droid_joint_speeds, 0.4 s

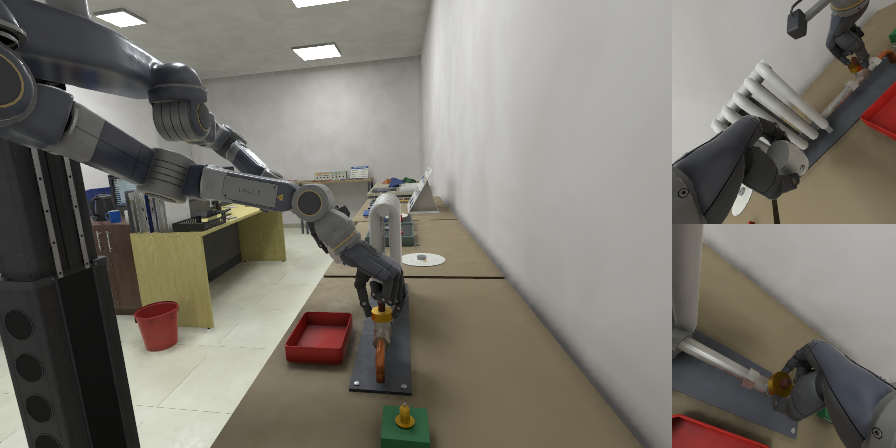R joints -75 64 95 71 -71 -41 7, 542 52 91, 0 0 -100, 100 -6 0, 19, tips 14 23 124, 14 70 125, 7 44 69, -10 40 61, -21 39 55. L joints 96 79 -132 122 -12 -32 76, 411 304 151, 33 9 -94, -93 19 -31, 40, tips 16 -19 124, 25 -74 126, 6 -73 125, -10 -43 56, -22 -42 51. Torso joints 715. Base. Camera 588 -560 375, -19 96 -19, 98 19 -6

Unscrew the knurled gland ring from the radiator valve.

[0.16, -0.09, -0.03, 0.15, 1.19, -0.29, -1.83, 0.96, -0.001, -0.020, 0.011, -0.004, 0.016, 0.010, 0.000, 0.000, -0.012, 0.000, 0.001, -0.007, -0.002, 0.001, -0.007, 0.00, -0.01, 0.00, -0.01, 0.00, 0.00, 0.00, 0.74, 0.000, 0.000, 0.000, 0.000, 0.000, 0.000, 0.000, 0.000, 0.000, 0.000, 0.000, 0.000, 0.000, 0.000, 0.000, 0.001, 0.000, 0.000, 0.000]
